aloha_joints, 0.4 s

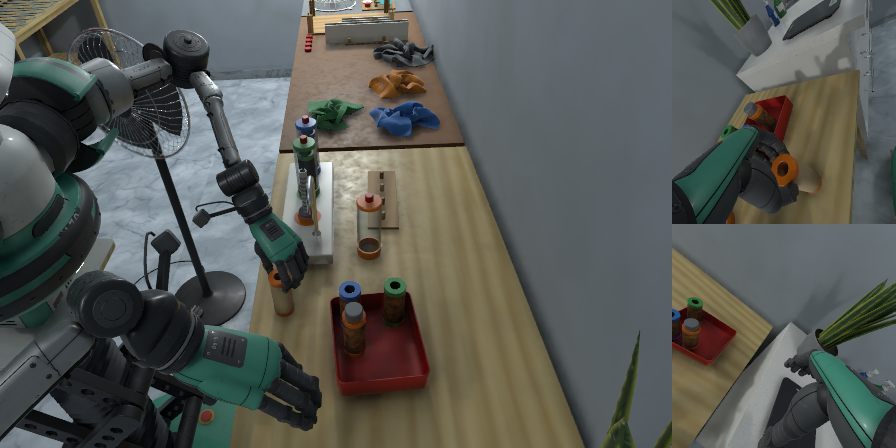R joints 73 80 -55 134 -112 80 -127, 421 -251 304, 0 0 -100, 100 0 0, 96, tips 15 -12 123, 21 106 124, 4 106 125, -13 107 122, -28 104 102. L joints 93 63 -117 128 50 -37 38, 383 113 100, -1 1 -100, -70 71 1, 36, tips 15 -22 124, 22 -74 126, 4 -72 125, -12 -67 122, -28 -69 109. Torso joints 313. Base. Camera 532 -521 806, -3 75 -66, 100 0 -4
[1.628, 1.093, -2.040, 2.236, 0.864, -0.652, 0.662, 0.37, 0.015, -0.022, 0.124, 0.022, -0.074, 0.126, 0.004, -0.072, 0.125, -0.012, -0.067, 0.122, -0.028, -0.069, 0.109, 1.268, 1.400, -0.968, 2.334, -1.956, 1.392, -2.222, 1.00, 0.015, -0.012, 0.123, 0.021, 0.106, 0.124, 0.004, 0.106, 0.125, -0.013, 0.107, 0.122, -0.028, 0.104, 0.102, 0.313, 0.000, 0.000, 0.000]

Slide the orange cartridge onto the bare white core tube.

[1.628, 1.093, -2.040, 2.235, 0.864, -0.652, 0.662, 0.22, 0.017, -0.046, 0.117, 0.021, -0.057, 0.122, 0.004, -0.063, 0.122, -0.012, -0.065, 0.122, -0.028, -0.067, 0.109, 1.268, 1.400, -0.969, 2.334, -1.956, 1.391, -2.222, 1.00, 0.015, -0.012, 0.123, 0.021, 0.106, 0.124, 0.004, 0.106, 0.125, -0.013, 0.107, 0.122, -0.028, 0.104, 0.102, 0.313, 0.000, 0.000, 0.000]
